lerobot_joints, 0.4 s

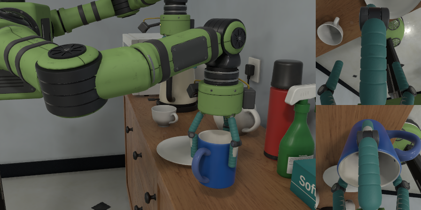R joints 69 63 -60 92 -99 101 -111, 482 -379 111, 0 0 -100, -68 -73 0, 76. L joints 106 4 -87 74 -76 98 -108, 475 -45 231, 0 0 -100, 0 -100 0, 102. Torso joints 675. Camera 255 -932 380, 18 94 -28, 98 -19 0
{"right_j1.pos": 68.6, "right_j2.pos": 63.3, "right_j3.pos": -59.5, "right_j4.pos": 92.3, "right_j5.pos": -99.1, "right_j6.pos": 101.4, "right_j7.pos": -111.4, "right_grip.pos": 75, "left_j1.pos": 105.5, "left_j2.pos": 4.3, "left_j3.pos": -87.2, "left_j4.pos": 74.5, "left_j5.pos": -76.0, "left_j6.pos": 97.9, "left_j7.pos": -108.4, "left_grip.pos": 100, "t1.pos": 675.2}

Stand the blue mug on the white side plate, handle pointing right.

{"right_j1.pos": 69.8, "right_j2.pos": 57.1, "right_j3.pos": -60.7, "right_j4.pos": 96.4, "right_j5.pos": -99.6, "right_j6.pos": 103.0, "right_j7.pos": -111.7, "right_grip.pos": 65, "left_j1.pos": 105.5, "left_j2.pos": 4.4, "left_j3.pos": -87.1, "left_j4.pos": 74.7, "left_j5.pos": -76.0, "left_j6.pos": 97.8, "left_j7.pos": -108.4, "left_grip.pos": 100, "t1.pos": 675.3}
